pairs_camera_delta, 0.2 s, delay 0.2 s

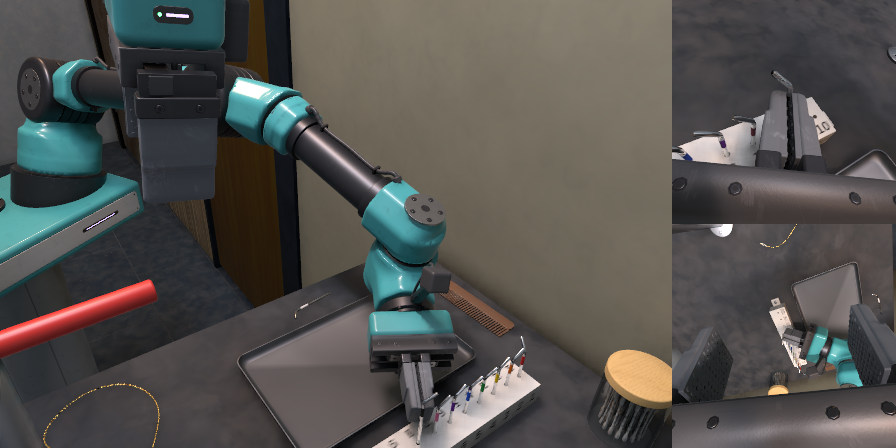R -110 -51 326, -13 87 48, -41 -49 77, 94. L 89 194 542, 3 74 -67, -100 2 -3, 2. Camera 530, 0 -85 -53

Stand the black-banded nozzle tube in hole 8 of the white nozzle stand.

L: position x=+0 y=+4 z=+3 grip=-2
